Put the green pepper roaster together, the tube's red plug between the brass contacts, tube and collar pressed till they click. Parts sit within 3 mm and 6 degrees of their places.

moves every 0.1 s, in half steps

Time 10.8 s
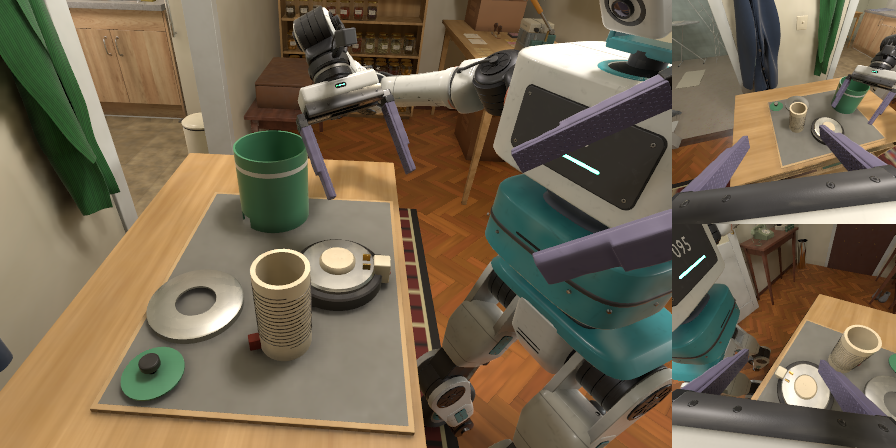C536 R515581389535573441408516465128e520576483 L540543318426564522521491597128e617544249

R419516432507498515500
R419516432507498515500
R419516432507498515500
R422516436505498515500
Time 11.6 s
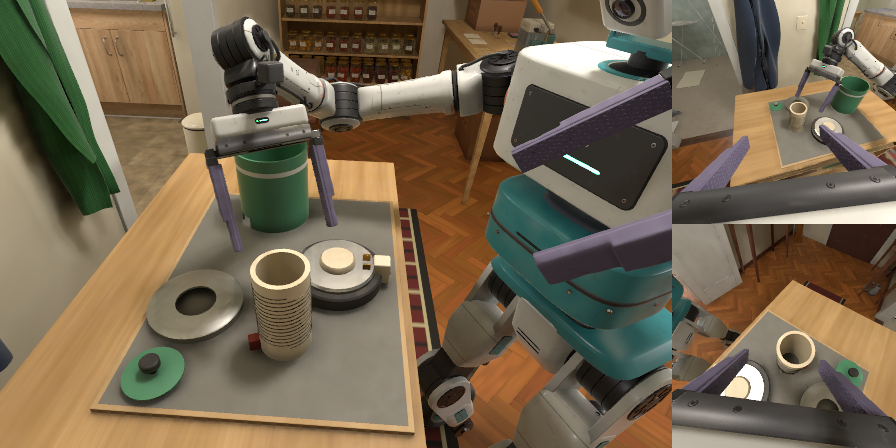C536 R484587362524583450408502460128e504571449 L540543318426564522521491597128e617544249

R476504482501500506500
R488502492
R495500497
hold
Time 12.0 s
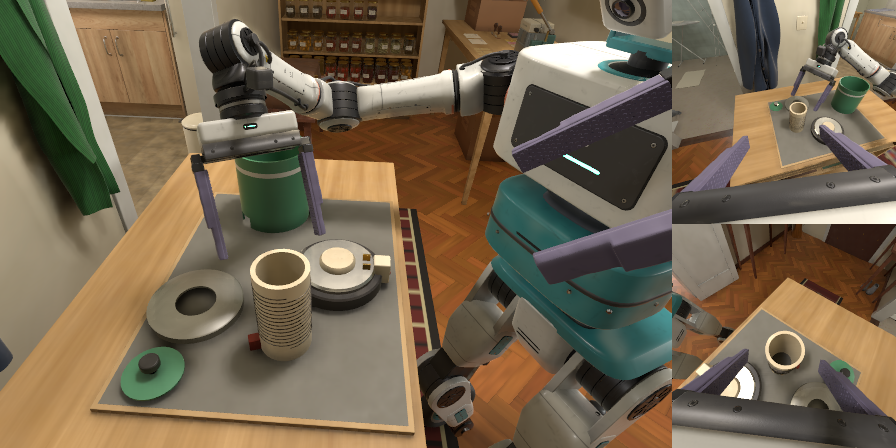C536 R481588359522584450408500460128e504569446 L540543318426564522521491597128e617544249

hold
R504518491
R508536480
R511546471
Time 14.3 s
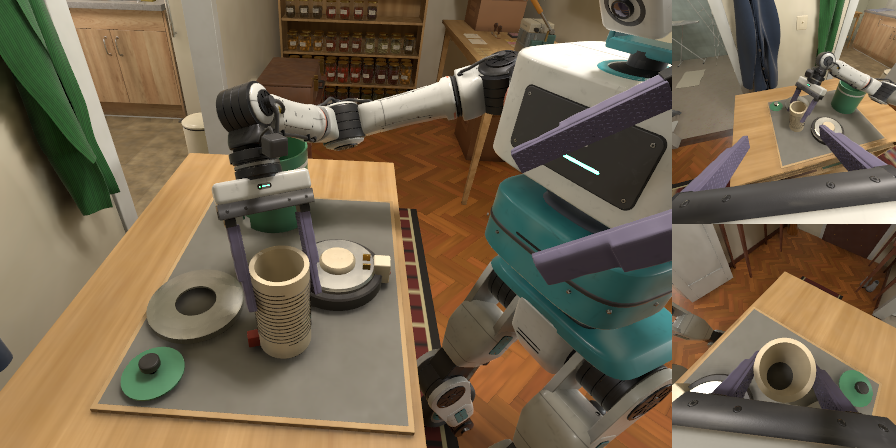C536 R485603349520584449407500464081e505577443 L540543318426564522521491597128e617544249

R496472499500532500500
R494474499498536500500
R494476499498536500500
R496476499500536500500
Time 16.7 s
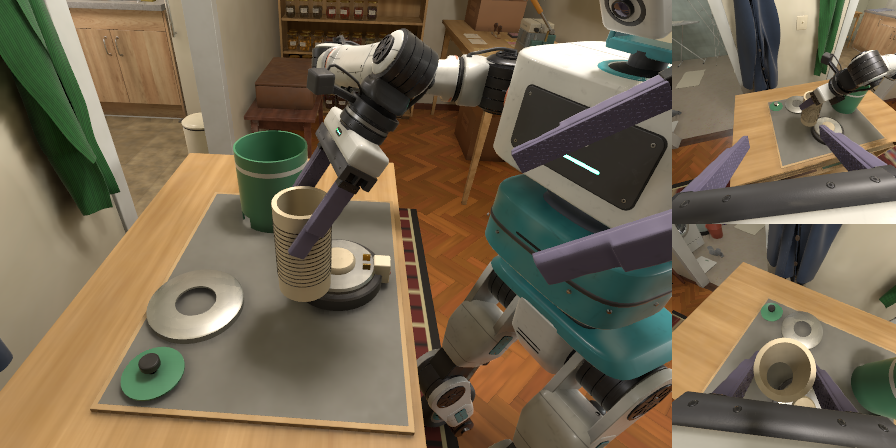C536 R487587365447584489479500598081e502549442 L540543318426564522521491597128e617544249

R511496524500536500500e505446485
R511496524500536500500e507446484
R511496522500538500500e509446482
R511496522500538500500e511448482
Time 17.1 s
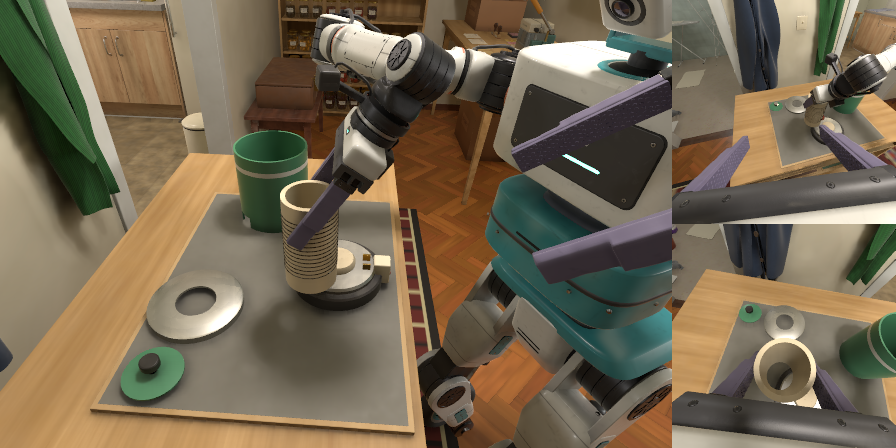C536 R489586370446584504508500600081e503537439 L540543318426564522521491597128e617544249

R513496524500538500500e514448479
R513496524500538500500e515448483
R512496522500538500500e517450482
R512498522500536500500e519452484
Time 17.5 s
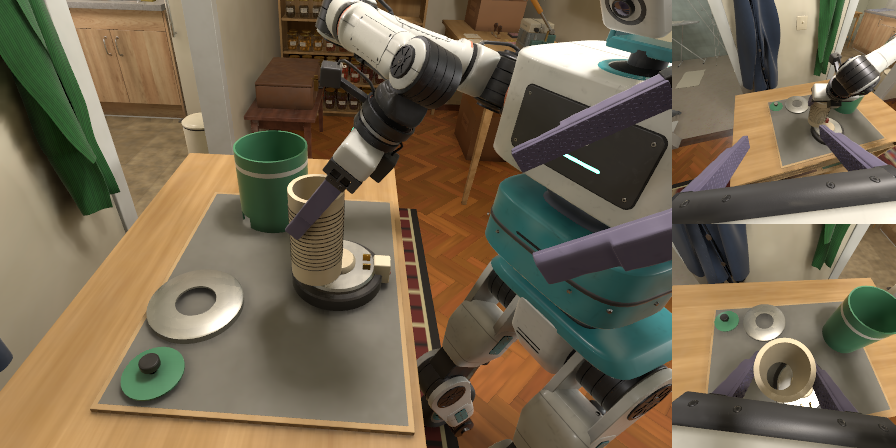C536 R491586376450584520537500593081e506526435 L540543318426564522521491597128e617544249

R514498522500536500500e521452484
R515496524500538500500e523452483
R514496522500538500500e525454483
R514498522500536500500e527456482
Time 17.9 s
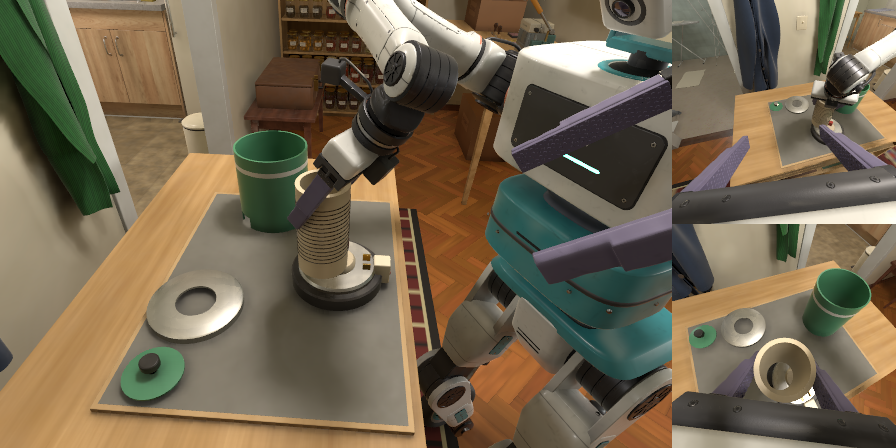C536 R494586380456584532559500581081e511515431 L540543318426564522521491597128e617544249

R516498521500536500500e529456482
R516496521500538500500e529460482
R514496522500538500500e522474486
R514498522500536500500e514484489
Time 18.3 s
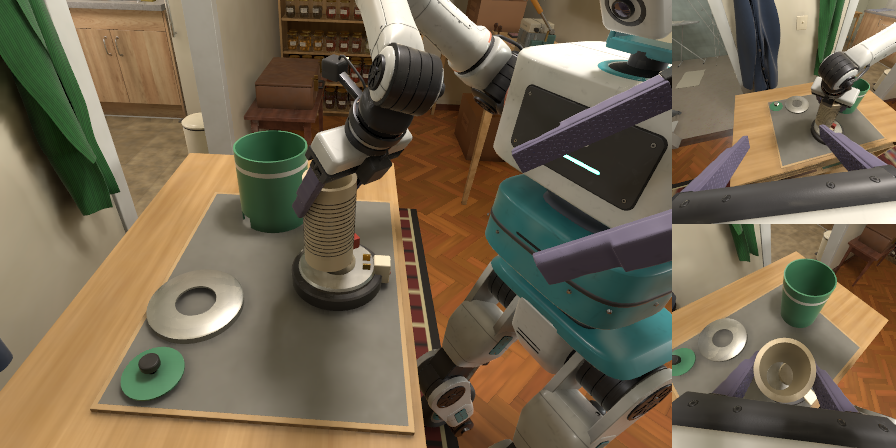C536 R498586386469584545582500557081e517507427 L540543318426564522521491597128e617544249

R516500519500536500500e516480489
R516500519500538500500e513486491
R516500517500538502500
R516502517500534502500
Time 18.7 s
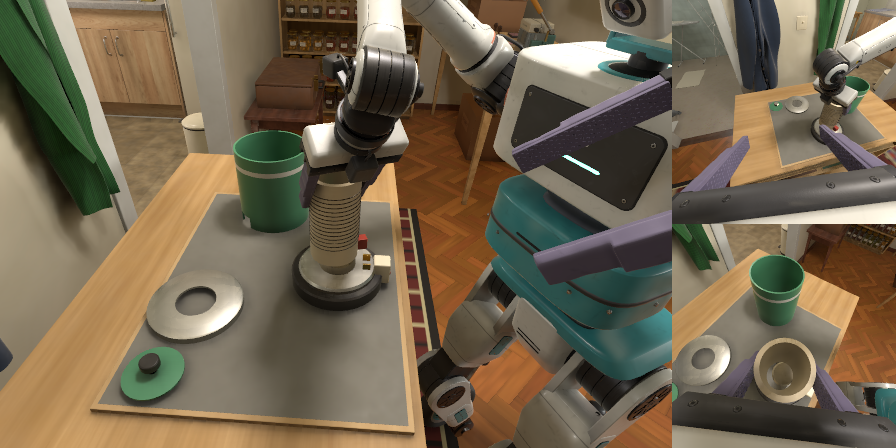C536 R501586390482584551594500535081e519505426 L540543318426564522521491597128e617544249

R513504516500530500500
R510506510500526500500
R507508507500522500500
R507506503500518500500
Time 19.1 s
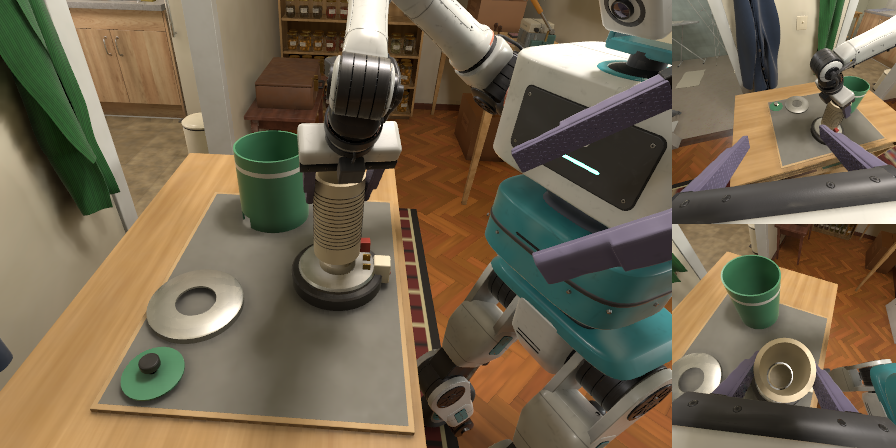C536 R503588392493584554599500513081e518506426 L540543318426564522521491597128e617544249

R502504502500512500500
R502502500500506500500
hold
hold
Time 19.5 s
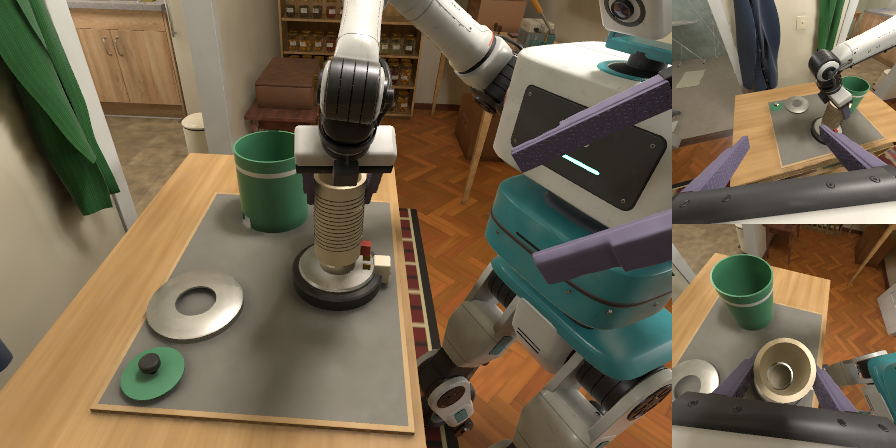C536 R504589393497584554600500505081e518507426 L540543318426564522521491597128e617544249

R500508500
R500518500
R500520500
R502518498
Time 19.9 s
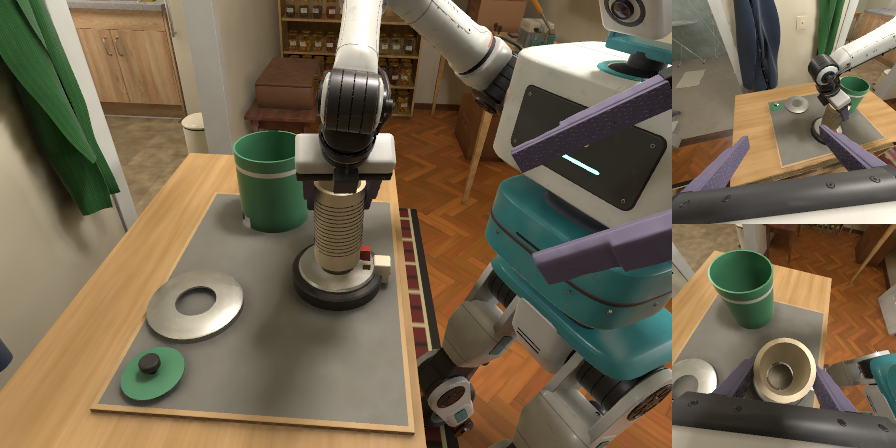C536 R504592393497584554600500505081e517508425 L540543318426564522521491597128e617544249

R502516500
R500514500
hold
hold
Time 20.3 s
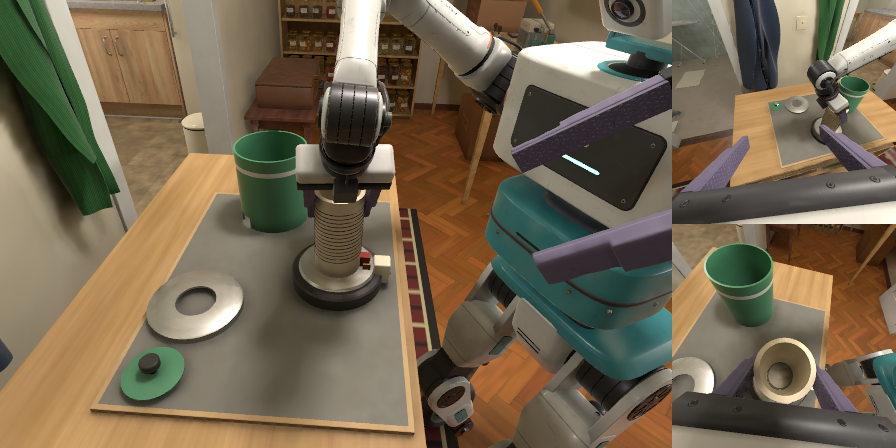C536 R504595393497584554600500505081e516510425 L540543318426564522521491597128e617544249

hold
R500506500
R500514500e500500492
R500518500e502500489
R500524500e498504492
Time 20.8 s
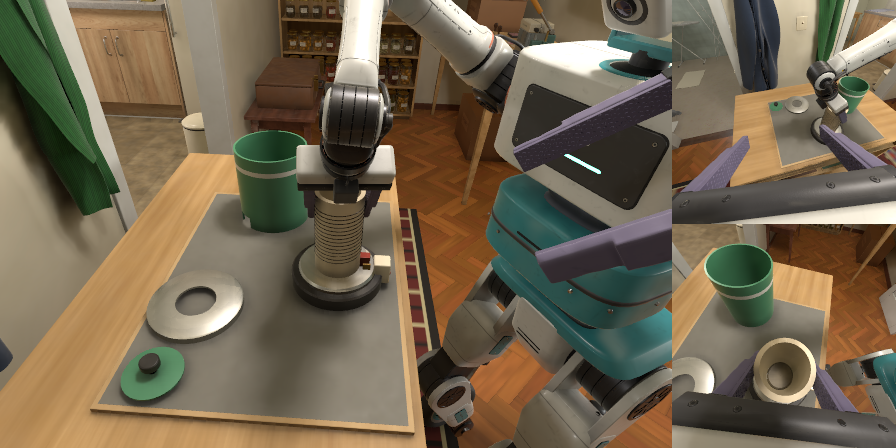C536 R504595393497584555600501505081e517509424 L541543318426563522522491597128e617544249

R500526500500500498500e497508494
R500526500e498506492
hold
hold
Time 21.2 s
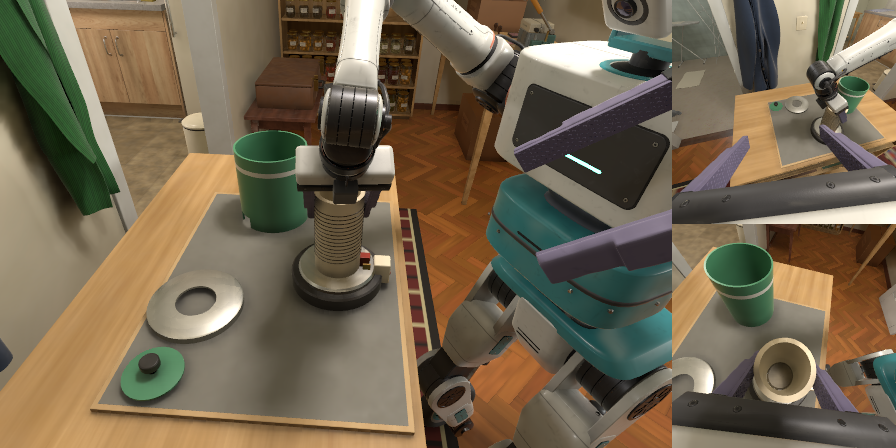C536 R504596393497584554600500505081e517509423 L541543319426563522521491597128e617544249

hold
R500516500
R500504500
R500498500
R500492500
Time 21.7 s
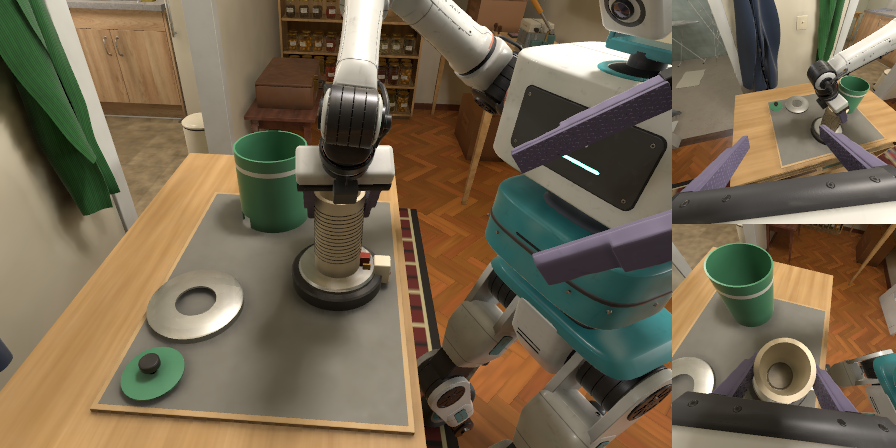C536 R504596393497584554600500505081e517508424 L540543318426564522521491597128e617544249

R500490500
hold
hold
R502498500500500500500
hold
hold
hold
R500498500
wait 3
R500500500500500500527
R500496500
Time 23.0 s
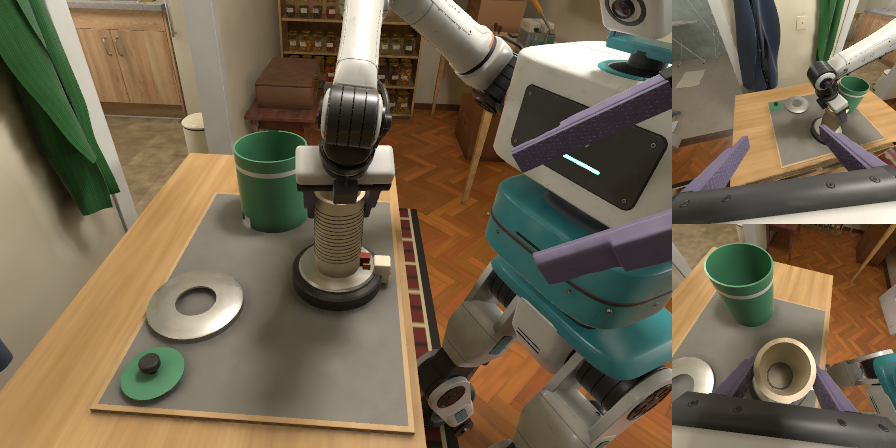C536 R504596393497584554600500505081e517508424 L540543318426564522521491597128e617544249

R500494500
hold
hold
hold
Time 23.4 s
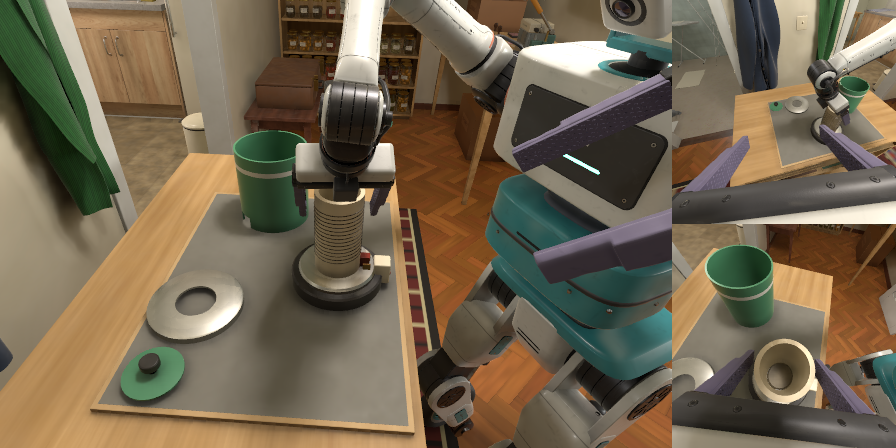C536 R504595393497584554600500505108e517508424 L540543318426564522521491597128e617544249

hold
hold
R499498496
R485480474
R475458454
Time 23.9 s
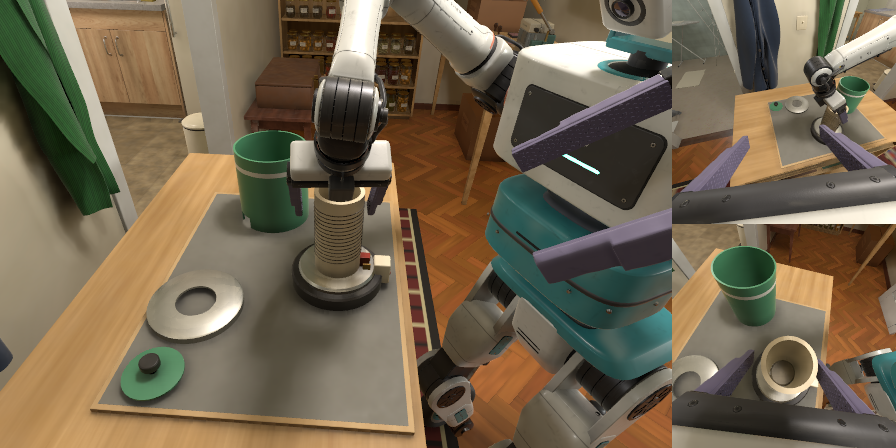C536 R502592389497584554600500505108e518508422 L540543319426564522521491597128e617544249

R489436455
R506420466500498500500e534468477
R491412477500490500500e541460482
R469422486500482500460e527474491
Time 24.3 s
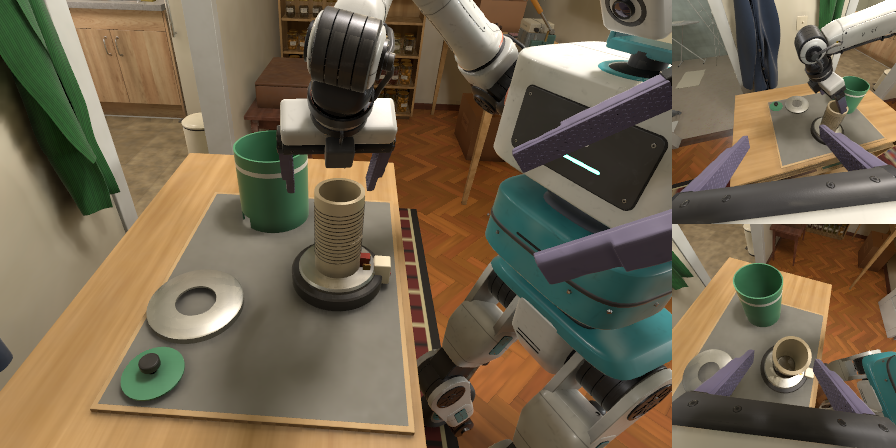C536 R499574382495584554599500510108e524503416 L541543318426564522521491597128e617544249

R437450500500480500460e504494501
R411474515500480500460
R402490531500480500460
R404498541500478500460
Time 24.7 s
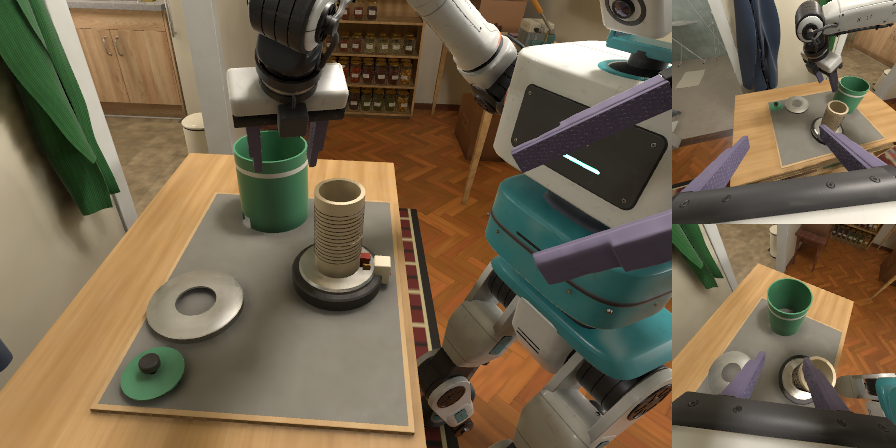C536 R481569386487584552597499525068e522504418 L540543318426564522521491597128e617544249

R413500554500476502474
R423502566498476502500
R440502577498476502500
R454504587500478500500
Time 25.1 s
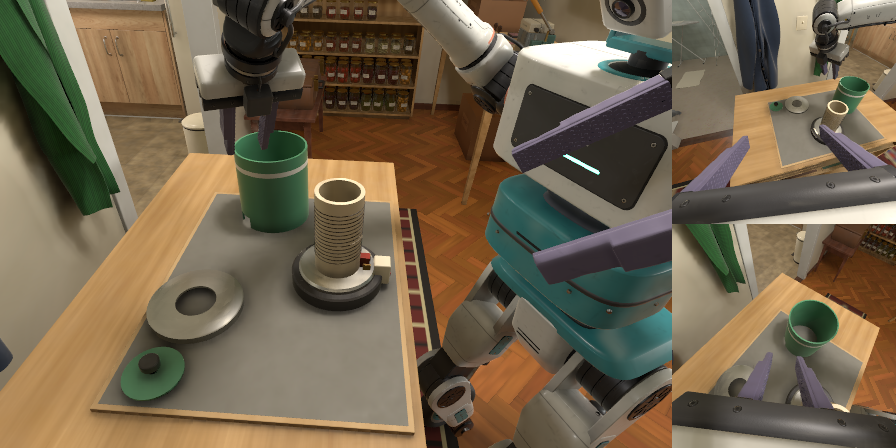C536 R466569400479585549591500541042e519504431 L540543318426564523522491597128e617544249

R465506592500478500500
R475510592500480500500
R484516587500482500500e503518599
R490526573500482500500e498534592
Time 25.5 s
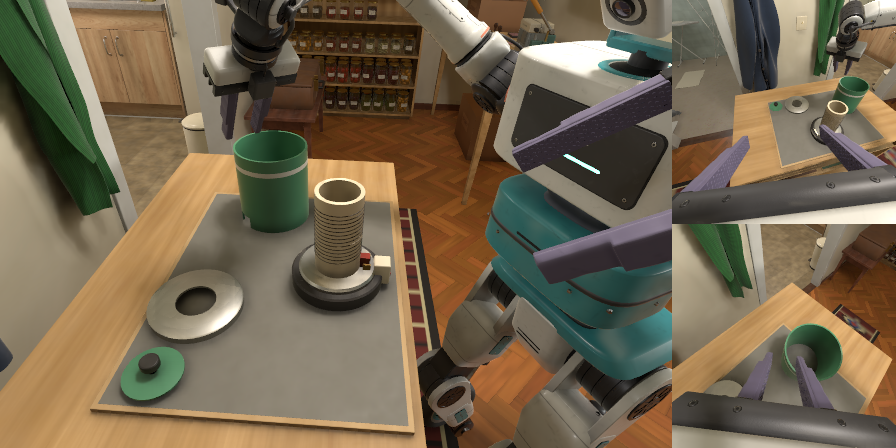C536 R460572422470585544583500556042e520506452 L540543318426564523522491597128e617544249

R492540542500484500500e492540565
R496546513500488500500e490532531
R498540498500492500500
R500528498500494500500
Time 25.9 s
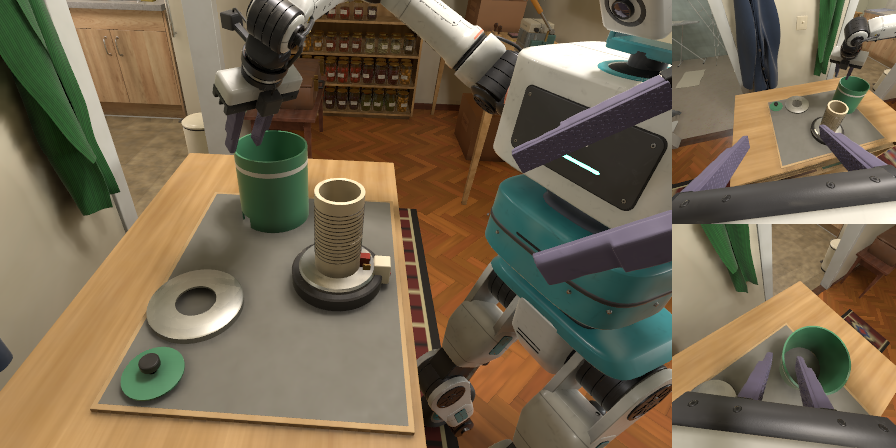C536 R459581425467585541578500563042e518512462 L540543318426564522521491597128e617544249

R500514500
hold
hold
hold
R495514507e493514505
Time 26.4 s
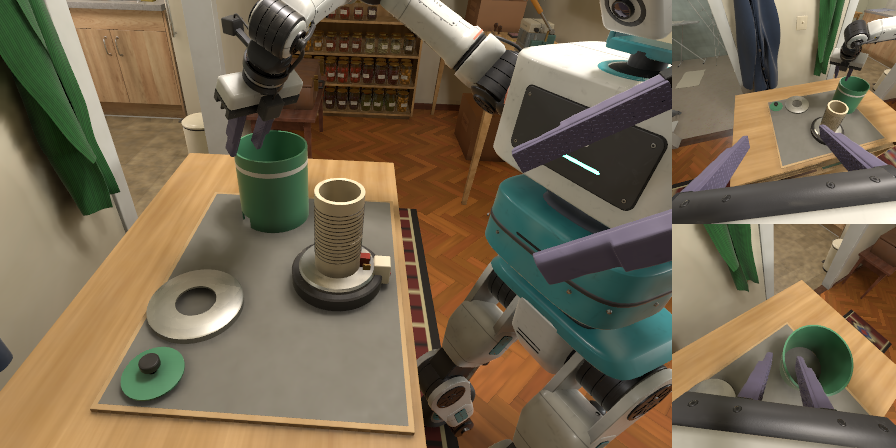C536 R459583425466585541577500564042e518513462 L540543318426564522521491597128e617544249

R488530513e486530513
R485540519e487534515
R483542520e489534516
R485540517e489536516
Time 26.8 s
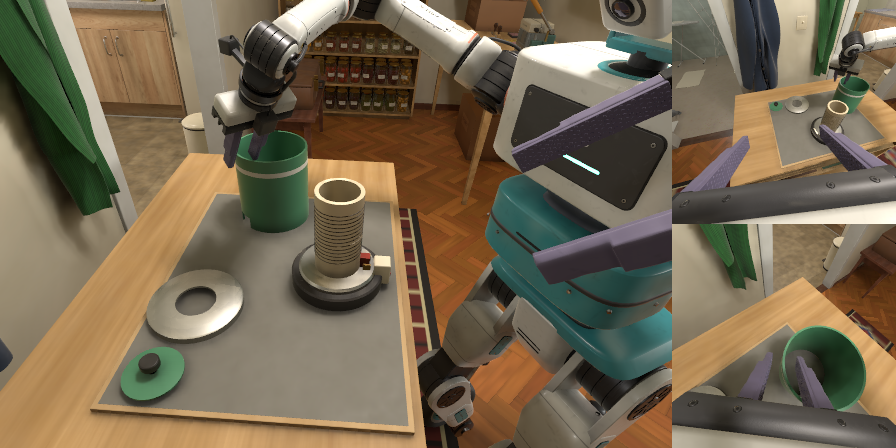C536 R456591429467585541577500564042e515520466 L540543318426564522521491597128e617544249

R487534515500500500460e492528512
R490526512500500500460
R492516510500500500460
R497508505500500500461
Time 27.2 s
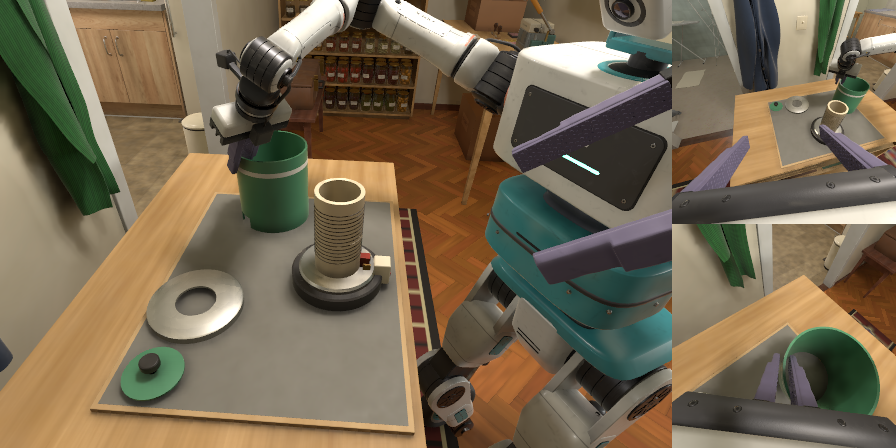C536 R454596431467585541577500564017e514524467 L540543318426564522521491597128e617544249

hold
R500502500
hold
hold
hold
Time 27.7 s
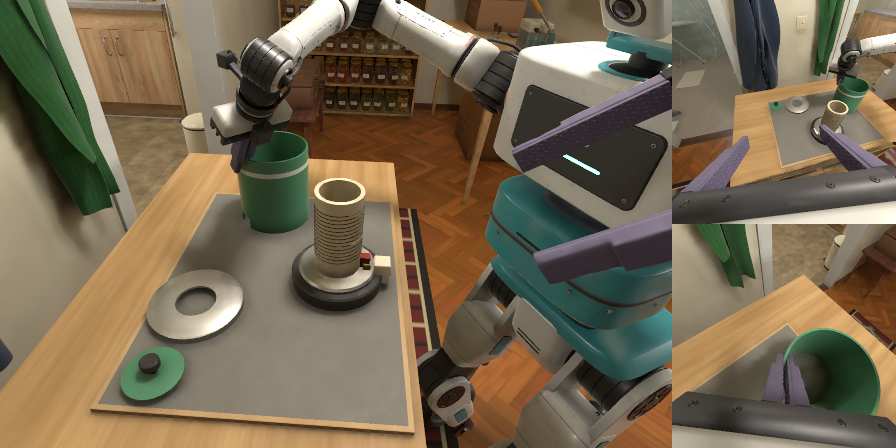C536 R454596432467585541577500564005e514525468 L540543318426564522521491597128e617544249

R502482498500494500500
R503464493500488500500
R508450488502478500500
R513444485504470499500
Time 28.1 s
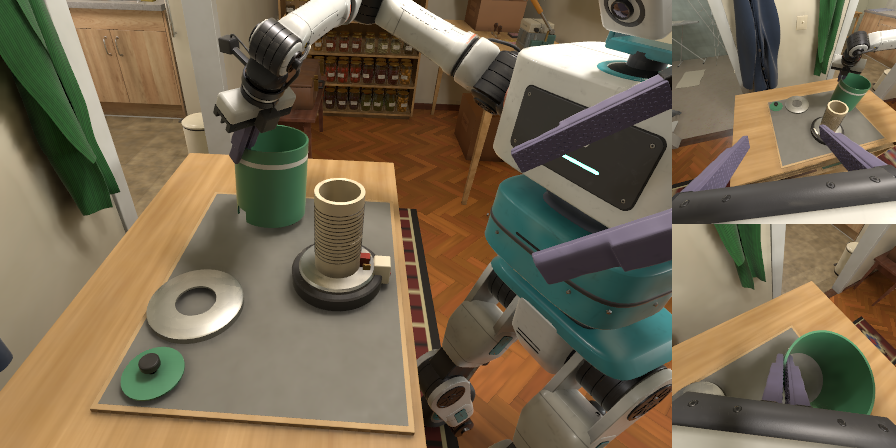C536 R454590430462585537571501571005e516523470 L540543318426564522521491597128e617544249

R515442483504464497500
R517444482502464498500
R517446484502464498500
R520446486502462498500
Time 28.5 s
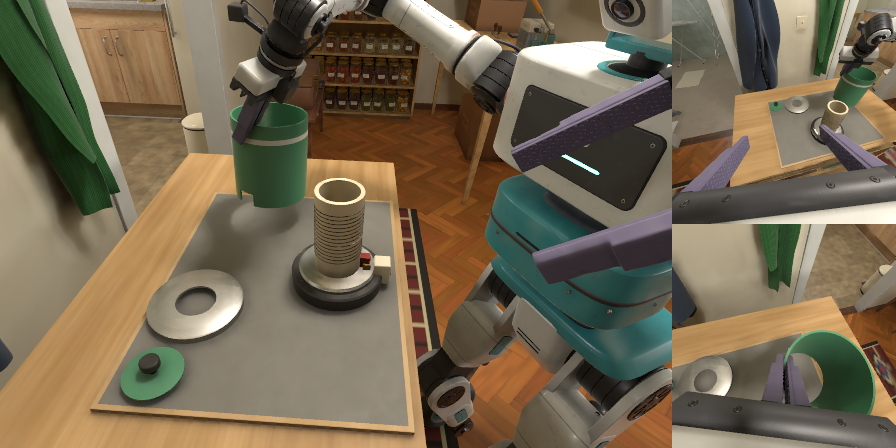C536 R458577426453585524545499589005e521521477 L540543318426564523522491597128e617544249

R521444484502462500500e527492531
R523446483502464500500e526492528
R525446483502464500500e523496524
R529448482502464500500e521498522
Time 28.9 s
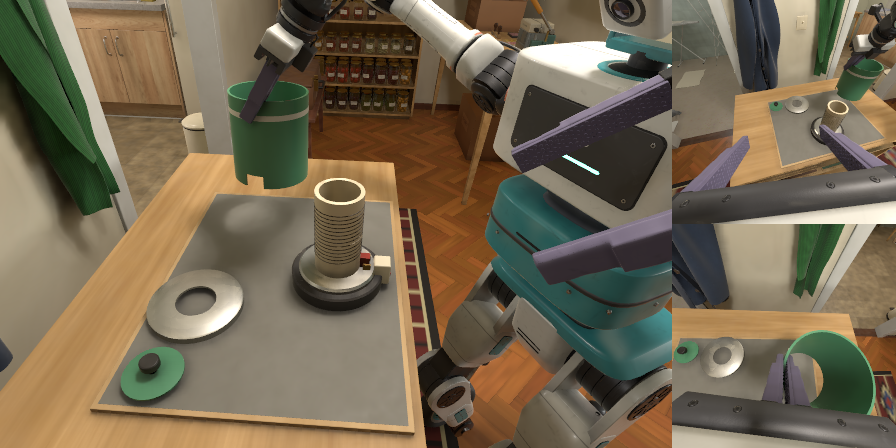C536 R464565422448585509517500599005e527520484 L540543318426564522521491597128e617544249

R532450477502464500500e518498519
R536452475502464500500e517496515
R539454472504462499500
R543458471502462500500
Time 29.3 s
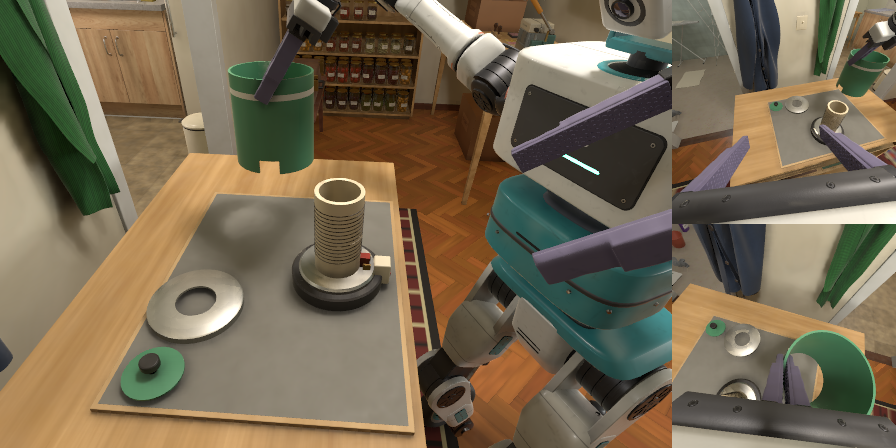C536 R472555417448585495488499599005e531520488 L540543318426564522521491597128e617544249

R545464469502464500500
R546466466502464500500
R548470466502464500500
R548474466502462502500
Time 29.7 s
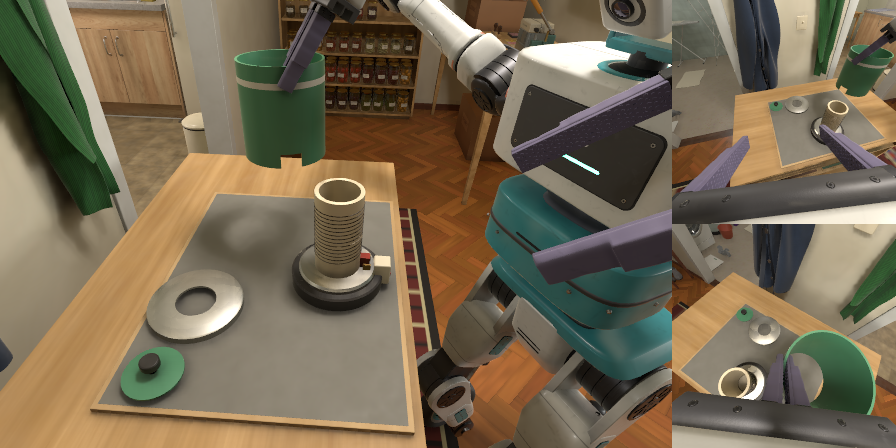C536 R482548409451585480461499592005e532520489 L540543318426564522521491597128e617544249

R549478468502462502500
R551480468502464500500e509494506
R551482468502464500500
R551486468502462502500
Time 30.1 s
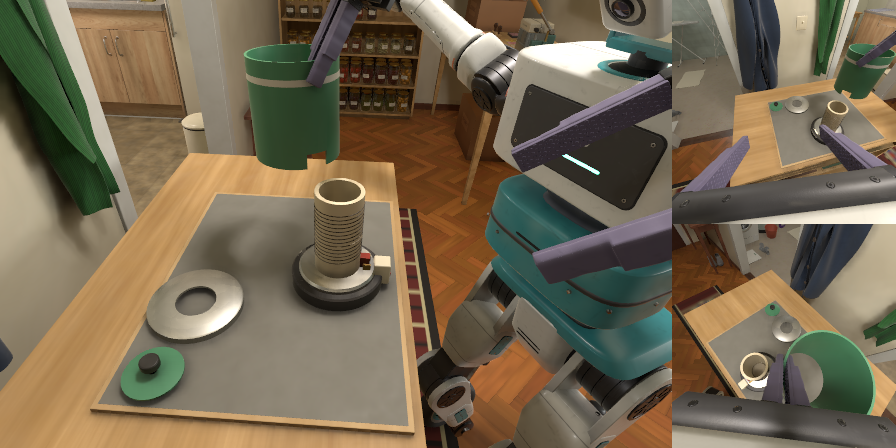C536 R494544402459585467436499577005e534520490 L540543318426564522522491597128e617544249

R549488470502462502500
R548490472500464500500
R546492473500464500500
R546494475502464502500
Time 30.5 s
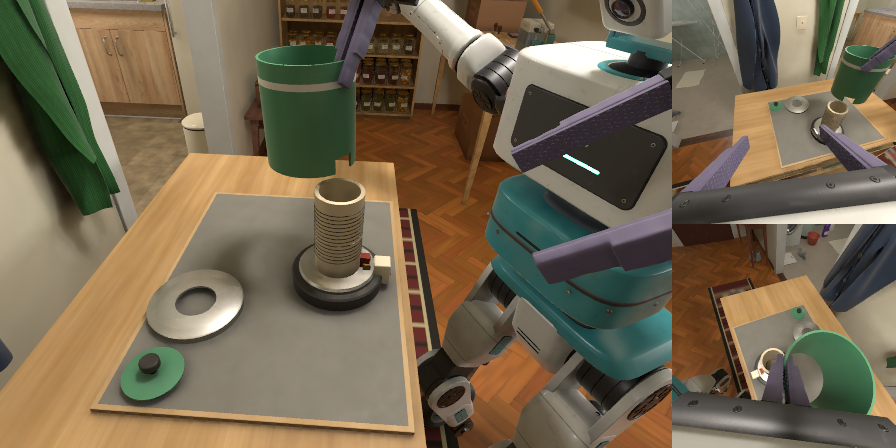C536 R503543396469585458419499558005e533521491 L540543318426564522521491597128e617544249

R546494475502464502500
R544496475500462502500
R542496477500462502500e500498500
R541498480500464502500
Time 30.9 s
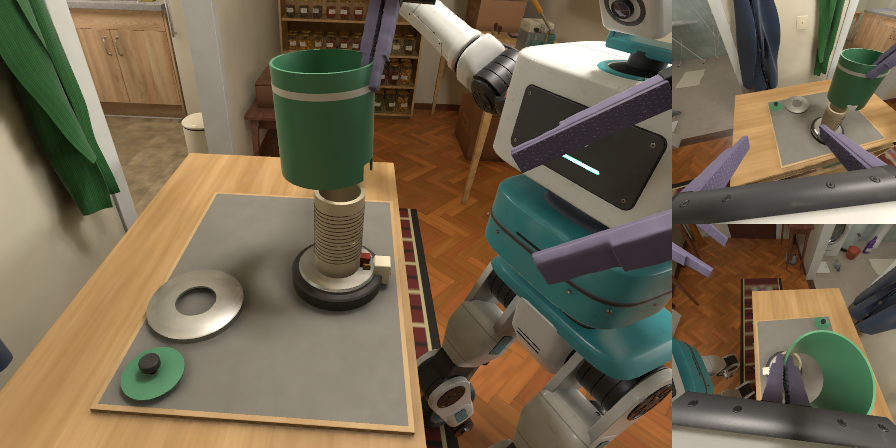C536 R514543390484585450404499529005e533521490 L540543318426564522521491597128e617544249

R537496479500466502500
R531498482500470502500
R524500487500476502500
R520500490500480502500
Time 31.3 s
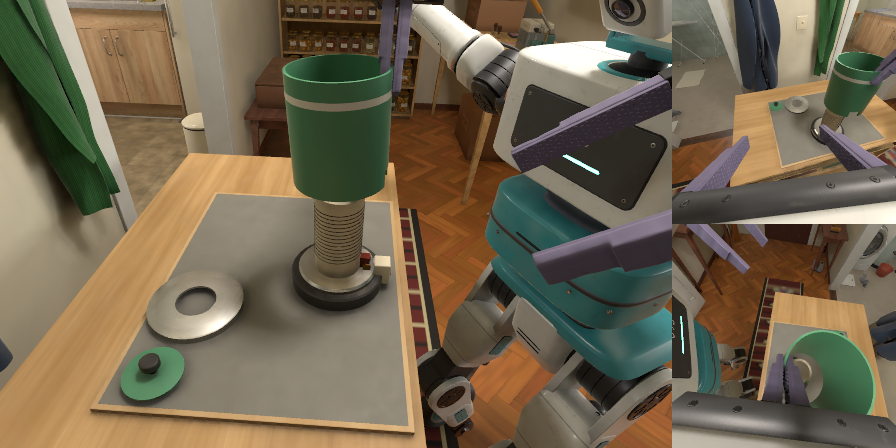C536 R520543387495585447400498507005e531521488 L540543318426564522521491597128e617544249

R515498491501484504500
R509500494501488504500
hold
R502498500
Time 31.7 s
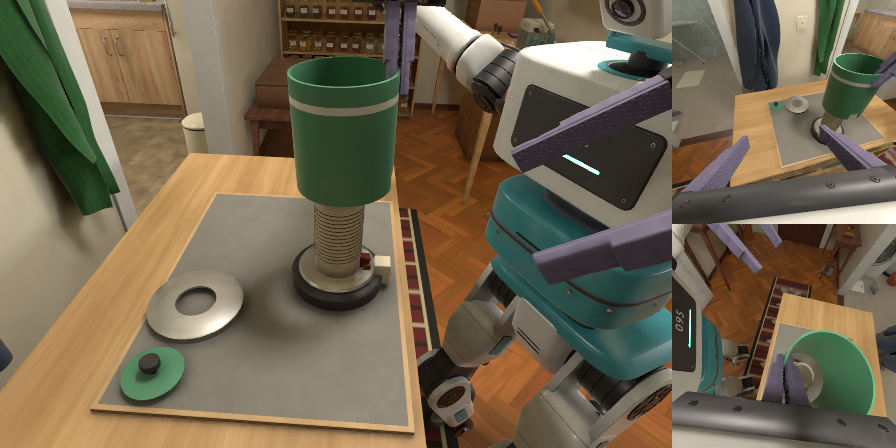C536 R522543385498585447400498500005e530521487 L540543318426564522521491597128e617544249

hold
hold
R500514500499498504500
R500536500
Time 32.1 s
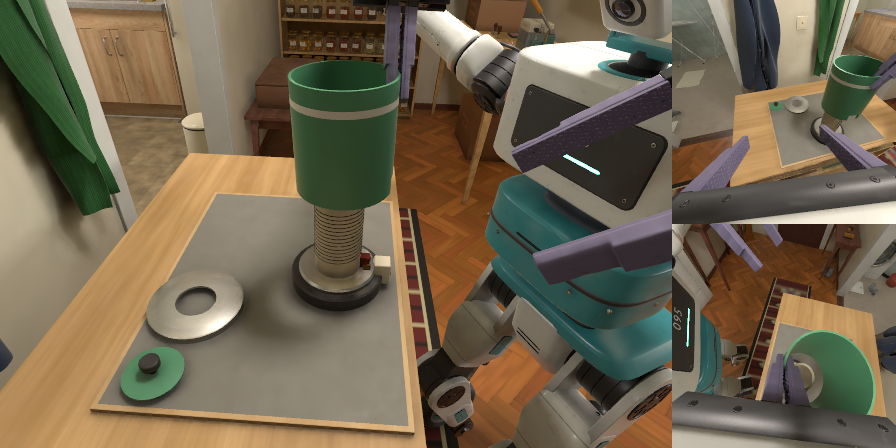C536 R522545385497585447400497500005e530521488 L540543318426564522521491597128e617544249

R498558500501496504500
R498570498501494506500
R500576498501494506500e503526516
R500576500501496506500e505524515
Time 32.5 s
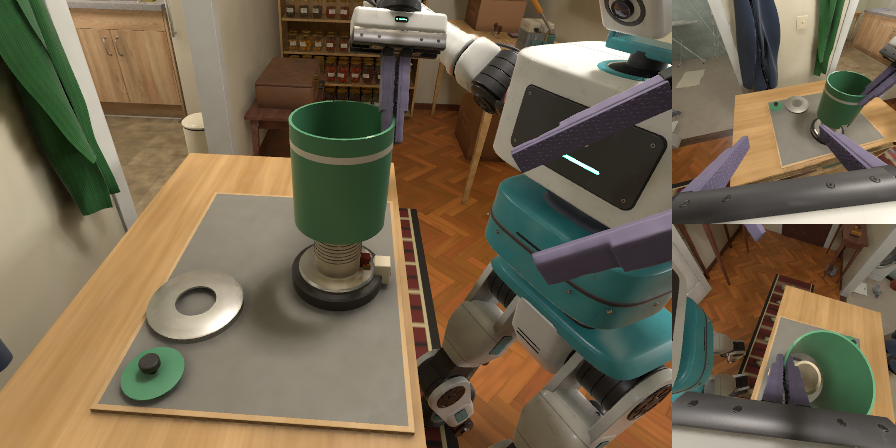C536 R522562385497585447400494495005e529528491 L540543318426564522521491597128e617544249

R500576502e503528514
R500574502e500530512
R500564502e502524510
R500552502e502518508
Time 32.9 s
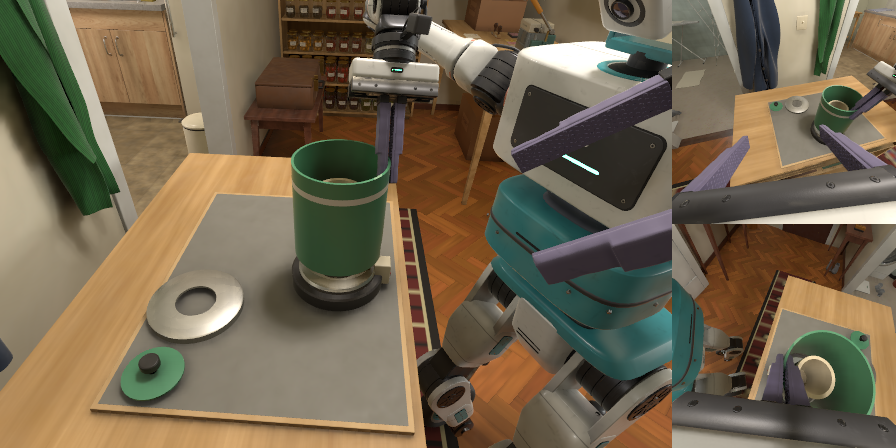C536 R522578385497585447400493495005e530534494 L540543318426564522521491597128e617544249

R500538502e501512504
R500526502e500508502
R500518500e500506502
R500516500e500504502
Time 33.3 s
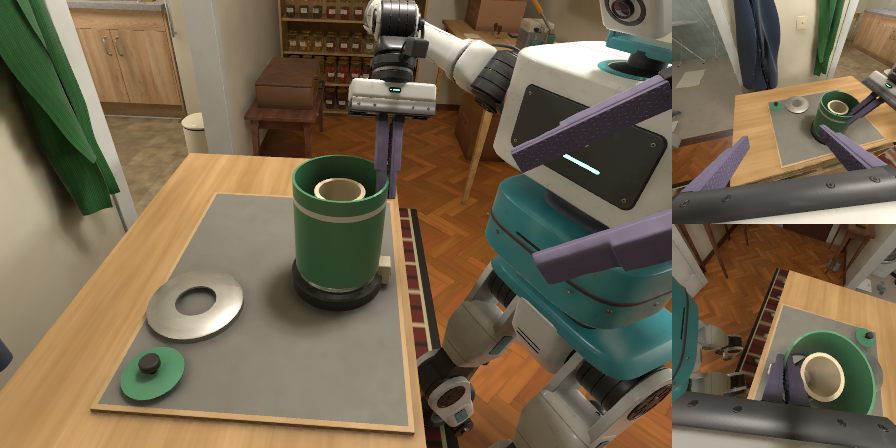C536 R522584385497585447400493495005e530537495 L540543318426564522521491597128e617544249

R500516502
R500514502
R500514500
R498514500
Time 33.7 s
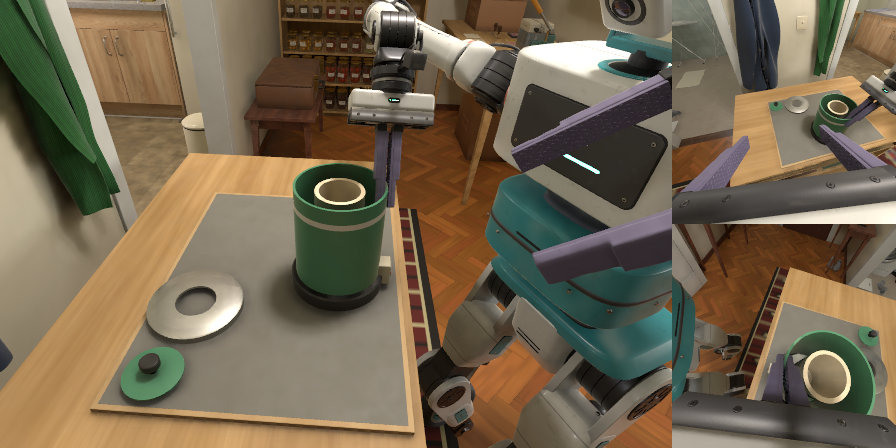C536 R522588385497585447400493495005e530538495 L540543318426564522521491597128e617544249

hold
hold
hold
R500500500500500500517
hold
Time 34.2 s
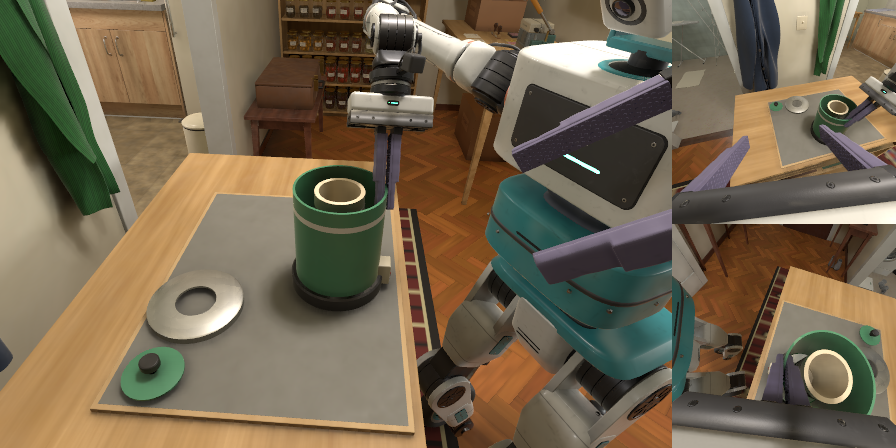C536 R522589385497585448400494495005e530538495 L540543318426564522521491597128e617544249

hold
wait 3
R500500500
hold
hold
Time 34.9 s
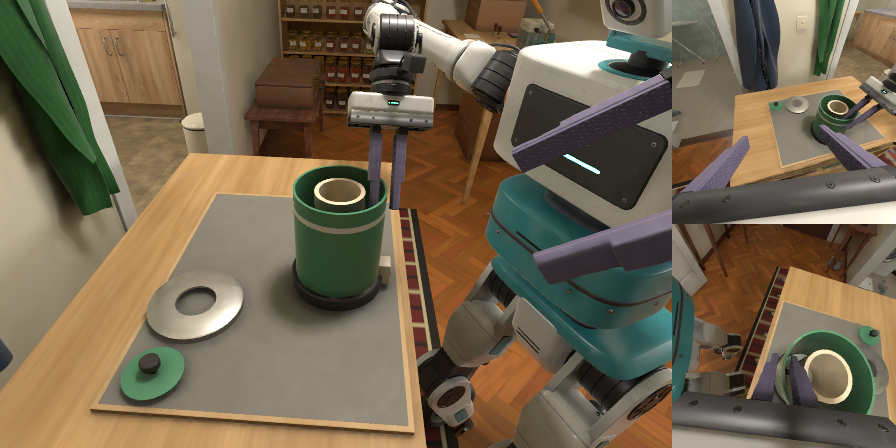C536 R522589385497585447400493495022e530538495 L540543318426564522521491597128e617544249

R500478512
R499452525
R490430534500504500500
R474422536500510498540
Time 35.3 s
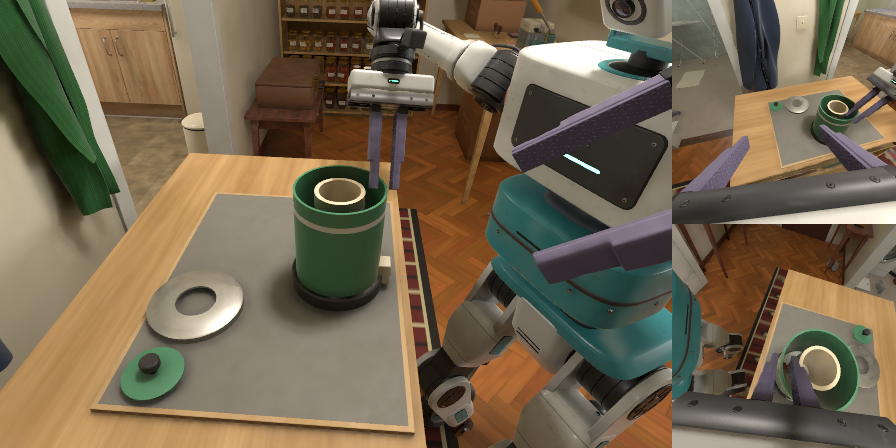C536 R521579390496585447400493496022e533539498 L540543318426564522522491597128e617544249

R441442522500516498540
R407468506500518498540
R391488493500520498540e477480476
R387500487500522498531e474478472
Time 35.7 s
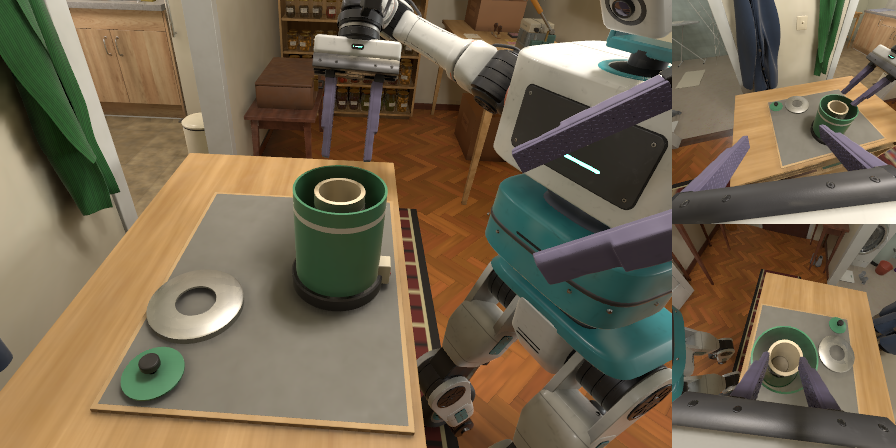C536 R503571392491585448401495510061e531536495 L540543318426564522521491597128e617544249

R387506487498522500500e474482471
R389512487498522500500e471486469
R389516485498522500500e469488465
R389522485498520500500e466492460
